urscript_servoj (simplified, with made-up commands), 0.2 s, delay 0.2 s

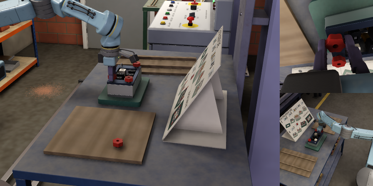R joints -31 76 -74 67 41 98 117, 710 26 101, 0 1 -100, 1 100 1, 29. Torso joints 576. Base. Camera 1025 -1158 615, -16 89 -43, 98 18 0
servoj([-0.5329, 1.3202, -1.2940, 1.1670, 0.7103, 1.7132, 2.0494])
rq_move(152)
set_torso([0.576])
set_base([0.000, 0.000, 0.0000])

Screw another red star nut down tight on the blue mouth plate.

servoj([-0.5444, 1.3324, -1.3190, 1.1815, 0.7276, 1.7280, 2.1623])
rq_move(255)
set_base([0.000, 0.000, 0.0001])
